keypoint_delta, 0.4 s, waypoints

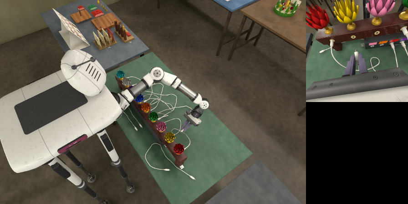R 187 1290 667, -55 71 -44, -62 0 78, 10. Base. Camera 2248, -2 82 57, 100 2 0

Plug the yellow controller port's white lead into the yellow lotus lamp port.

R476520460483500518499500504 B500500500
